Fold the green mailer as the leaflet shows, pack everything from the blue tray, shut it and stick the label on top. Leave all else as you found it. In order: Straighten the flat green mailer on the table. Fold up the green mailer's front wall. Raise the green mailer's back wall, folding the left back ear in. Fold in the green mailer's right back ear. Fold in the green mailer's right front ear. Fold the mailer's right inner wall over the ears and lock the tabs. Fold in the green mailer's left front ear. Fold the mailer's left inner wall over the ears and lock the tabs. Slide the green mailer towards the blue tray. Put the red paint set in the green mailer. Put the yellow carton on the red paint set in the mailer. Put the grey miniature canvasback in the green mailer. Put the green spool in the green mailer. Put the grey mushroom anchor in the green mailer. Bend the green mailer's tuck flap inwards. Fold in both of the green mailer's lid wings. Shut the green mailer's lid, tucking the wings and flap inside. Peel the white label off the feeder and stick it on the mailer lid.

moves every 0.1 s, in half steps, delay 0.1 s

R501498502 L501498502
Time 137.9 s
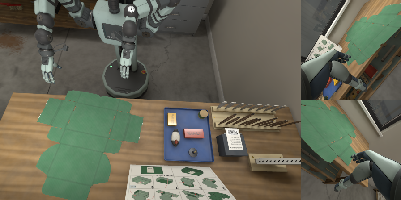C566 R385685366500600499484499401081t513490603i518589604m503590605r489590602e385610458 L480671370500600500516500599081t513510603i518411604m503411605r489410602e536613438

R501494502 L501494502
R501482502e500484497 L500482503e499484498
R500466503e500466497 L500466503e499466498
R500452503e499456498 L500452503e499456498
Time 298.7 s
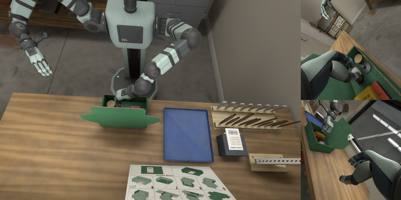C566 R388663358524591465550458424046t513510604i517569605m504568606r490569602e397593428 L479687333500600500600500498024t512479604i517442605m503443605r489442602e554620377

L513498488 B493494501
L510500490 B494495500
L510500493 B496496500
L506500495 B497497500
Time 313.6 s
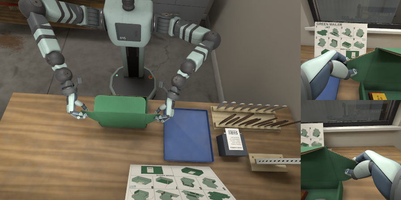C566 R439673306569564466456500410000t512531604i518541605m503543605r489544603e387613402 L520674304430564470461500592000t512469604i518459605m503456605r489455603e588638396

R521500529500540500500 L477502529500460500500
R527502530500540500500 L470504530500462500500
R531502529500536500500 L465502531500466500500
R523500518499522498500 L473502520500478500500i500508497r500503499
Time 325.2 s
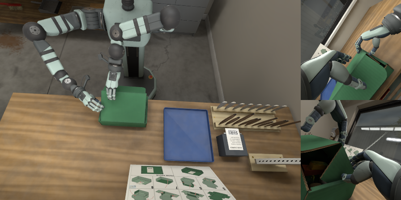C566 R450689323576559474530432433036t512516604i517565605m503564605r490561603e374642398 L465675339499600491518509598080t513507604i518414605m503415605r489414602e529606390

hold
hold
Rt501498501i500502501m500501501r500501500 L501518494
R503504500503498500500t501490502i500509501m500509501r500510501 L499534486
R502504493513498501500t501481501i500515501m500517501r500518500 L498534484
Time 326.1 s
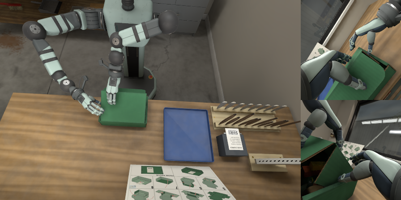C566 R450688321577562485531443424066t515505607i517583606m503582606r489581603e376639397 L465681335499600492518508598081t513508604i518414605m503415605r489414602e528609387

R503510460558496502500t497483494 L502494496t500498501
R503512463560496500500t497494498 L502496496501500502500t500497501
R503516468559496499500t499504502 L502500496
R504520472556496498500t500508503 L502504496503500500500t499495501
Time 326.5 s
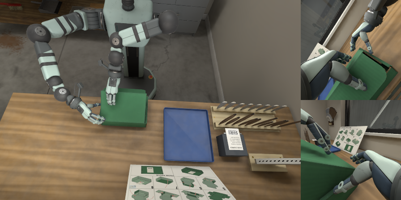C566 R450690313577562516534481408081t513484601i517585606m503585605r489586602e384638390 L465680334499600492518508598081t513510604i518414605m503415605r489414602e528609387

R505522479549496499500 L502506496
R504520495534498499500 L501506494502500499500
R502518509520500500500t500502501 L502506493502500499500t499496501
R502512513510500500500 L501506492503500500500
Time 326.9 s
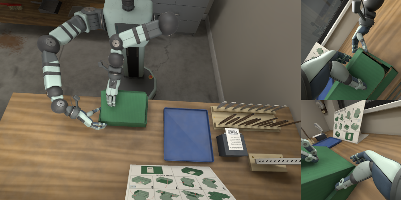C566 R451695310577551539537514408081t513492604i517585606m503585605r489586602e392645382 L465681333499600494518506598081t513508604i518414605m503415605r489414602e527610386

R503508510506500501500 L502508489504500499500t500495501
L502510486506500498500
R502504503500500500500 L501510484504500499500
L502508489t500495500
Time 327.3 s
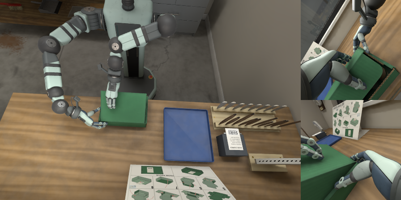C566 R451697311576549541537519409080t514493604i517585606m503585605r489586602e392646382 L465683331500600497519503598081t513508604i518414605m503415605r489414602e526612385

Rt497501500 L502510496498500501500
Rt496501500 L502512499493500500500
L503512500490500503500
Rt495501500 L503510500
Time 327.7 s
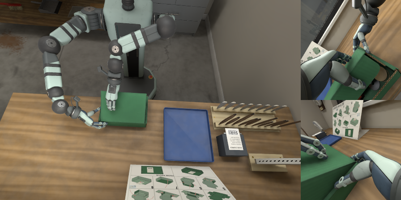C566 R451697311577549542537519409080t515493604i517585606m503585605r489586602e392646382 L465684329500600497518503598079t513506604i518414605m503415605r489414602e525613384

L503506500
hold
Rt495501500
L502504499497500500500
Rt494501500 L503510500491500502500
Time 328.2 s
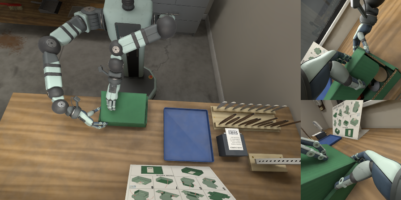C566 R451697311577549542537520409080t514493604i517585606m503585605r489586602e392646382 L464685330499600494519506598078t512505604i518414605m503415605r489414602e526613384

L502516503485500503500
L504518505481500504500
Rt494501500 L504520505481500504500
L504518505485500503500
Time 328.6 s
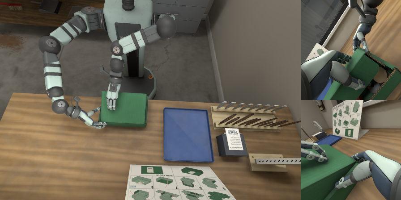C566 R451697311577549542537520409080t514493604i517585606m503585605r489586602e392646382 L464687330498599487519513597078t512505604i518414605m503415605r489414602e526613384

L502516506t501498501
Rt494502500 L502506506512500499500
R501500502t493502500 L502498506531500495500
R492490496 L502496506541500492500
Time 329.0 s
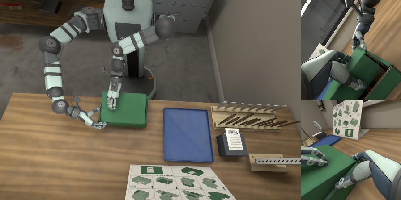C566 R451697311577549542537520409081t514492604i517585605m503585605r489586602e392646382 L465690331497598482518518597081t513507603i518413605m503414605r489414602e526614384

R480480490 L502502506544500492500i500503501
R470470490492498503500t497501500 L502510506535500494500m500504501
R462466496489494506500t504499500 L501514504525500497500i500505501m500505501
R457464499486492508500t505499500 L504514505518500497500t499494501m500506502
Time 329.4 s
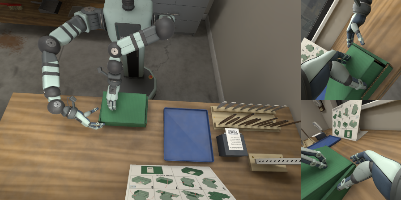C566 R447693310576551541537518409079t507494604i517585605m503585605r489586602e392646383 L464689333502600508518492598081t514508603i518412605m503411604r489414602e524615384

R455464503483492507500 L504516505513502498500t498494501i500504501m500506502
R457458509477490512500t502499500 L504516505m500506502e496518488
R463454517472486516500 L502514506504500499500t499501500i500499500m500505501
R471458519473486515500 L503510508t500503500
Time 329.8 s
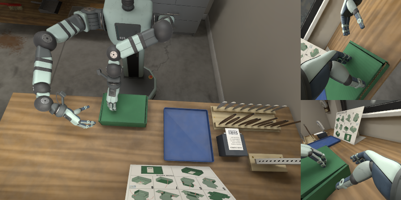C566 R437686310570561538542509410080t512493604i517585606m503585605r489586602e389640386 L464691333503599516518484597076t512503604i518416606m503414605r489414602e523617382

R476468515478488511500 L503510508t500504500
R487482509488492507500 L502508506
R498494504 L502498506
L502470506496500501500m499504501
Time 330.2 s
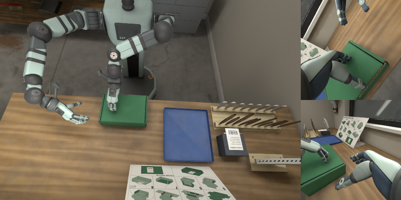C566 R431679312561572533549499413080t512493604i517585606m503585605r489586602e387633389 L465692333503599516518484597080t512507604i518415605m504414605r489414602e523617382

L502442506490500503500m499501500
L503426508488500504500m500497500
L503432508490500503500m500497499
L504458505493500500500
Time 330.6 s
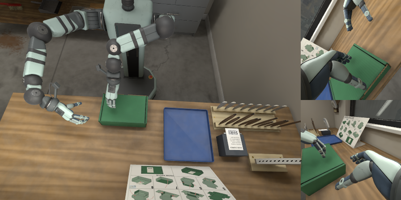C566 R431679312561572534550499413080t512493604i517585606m503585605r489586602e387633389 L465682333502599510518490598079t512507604i518415605m503417606r489414602e525612385

hold
Lm500499500
L501500502
hold
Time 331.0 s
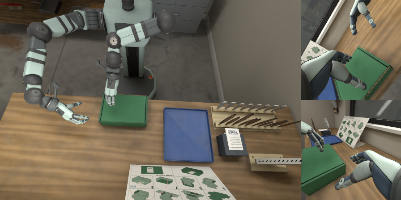C566 R431680312561572534549499413080t512493604i517585606m503585605r489586602e387633389 L465677333502600507518493598080t512507604i518415605m503415605r489414602e525609388

hold
R504498505
R505498504
L502498503
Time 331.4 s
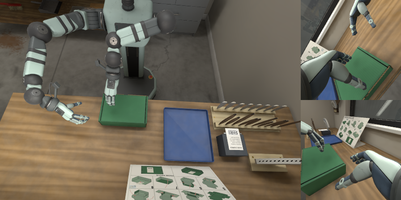C566 R431679312561572534549499413080t512493604i517585606m503585605r489586602e387633389 L465677334502600507518493598080t512507604i518415605m503414605r489414602e525609388

hold
hold
hold
R507492502479500498500t500503500i500499500m500497500r500496500 L540496510497514502500t500496500i500503500m500503500r500503500
R513490501458500496500t500507500i500496500m500494500r500493500 L579492519494526505500t500493500i500506500m500507500r500506500
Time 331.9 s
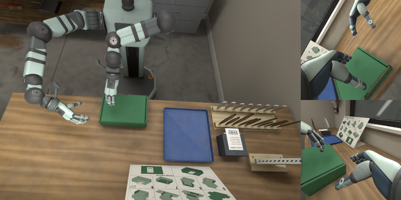C566 R431679312561572534549499413080t512493604i517585606m503585605r489586602e387633389 L465677334502600507518493598080t512507604i518415605m503414605r489414602e525609388

R518486501449498495500t500509500i500493500m500491500r500490500 L599486524492530506500t500490500i500509500m500510500r500509500e638500508
R518488501448498494500t500510500i500491500m500490500r500489500 L599486524492532506500t500490500i500510500m500511500r500510500
R513492501448498494500t500511500i500490500m500489500r500489500 L593490521492532506500t500489500i500511500m500511500r500511500
R510492500450498492500t500511500i500490500m500489500r500489500 L590492521494532505500t500489500i500511500m500511500r500511500
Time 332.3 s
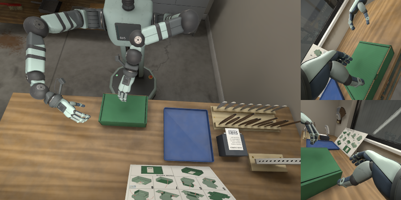C566 R435677311563577508550468420063t512502605i517578606m503577605r490576602e383630394 L483675337499600501539499592061t512497605i518424606m503424605r490423602e552608390

R512492499451498494500t500510500i500490500m500490500r500495500 L591490520492530503500t500488500i500511500m500511500r500512500
R514492499451498494500t500504500i500492500m500495500r500495500 L593488521492530503500t500496500i500501500m500501500r500506500
R516492501448498494500t500503500i500497500m500496500r500497500 L594490523494532505500t501482497i500509499m500505499r500506500
R514492499448498494500t500502499i500497499r500497500e490540493 L593490521492532506500t500501500i500503500m500502500r500501500e592558557
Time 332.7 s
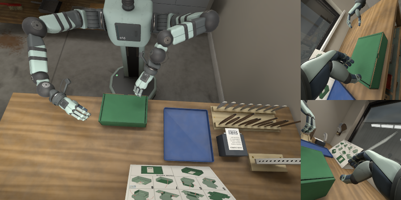C566 R437676309567572481549438439040t512513605i517566606m503565606r490567602e380633395 L503673341495600496559506580037t512485605i518436606m503436605r490436602e577614400

R512494499450498492500t501516497i500491498m500494498 L594490520494530505500t500499500m500505500r500502500e579560556
R510494497452498493500t500501500i500499500m500499500 L586490519492528503500t501493499i500506499m500503500
R507496500470500497500m500501500 L552492514494518502500t500501500i500500499m500501500
Li500499500
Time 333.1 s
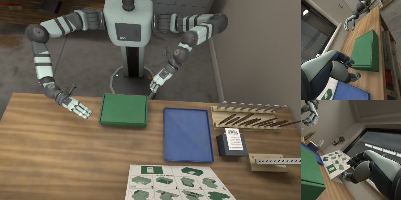C566 R440674308570557457546418467026t513522603i517559605m503561604r490564602e379641393 L522671345490599492575513565028t513480604i518440605m503439605r490438602e595627413

L501498502502502499500
R497500502t500499500
hold
hold
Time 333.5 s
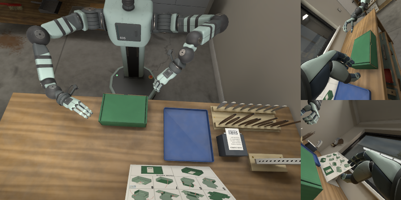C566 R440674308570555454546416470035t512516604i517563606m503563605r490564602e379642393 L525670346489599491577514562030t512482604i518440605m503439605r490438602e597628414

hold
B501502503
B505510513
B510520527
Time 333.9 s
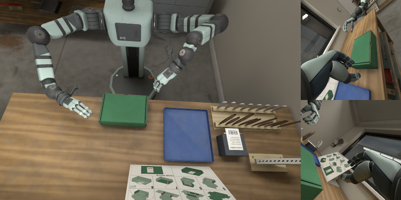C566 R440674308570555455546416470035t512515604i517563606m503563605r490564602e379642392 L525670346490599492577513562030t512482604i518439605m503439605r490438602e597628414

B515531541
B519540553
B523547562
B525552569
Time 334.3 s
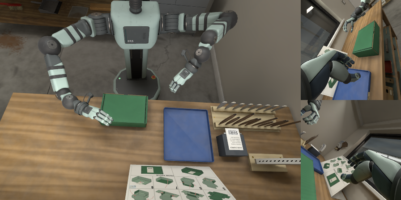C566 R470674298575555463549416476035t512515604i517563606m503563605r490564602e401642375 L550670345491599491570513571030t512482604i518439605m503439605r490438602e614628422

B525556573
B525557574
B524555572
B523550567
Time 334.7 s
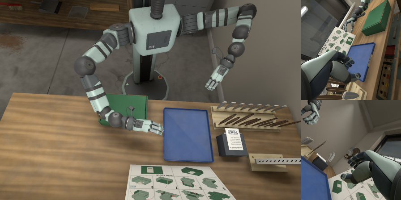C566 R530674289581555480553416487035t512515604i517563606m503563605r490564602e445642349 L598670352493599489553513584030t512482604i518439605m503439605r490438602e643628441

B520544559
B517536548
B513527536
B509516522
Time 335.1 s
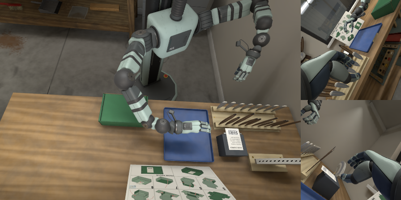C566 R581674292583555495555417497035t512515604i517563606m503563605r490564602e485642336 L636671366494599487537514592031t512482604i518439605m503439605r490438602e664628462

B504506509
hold
hold
hold
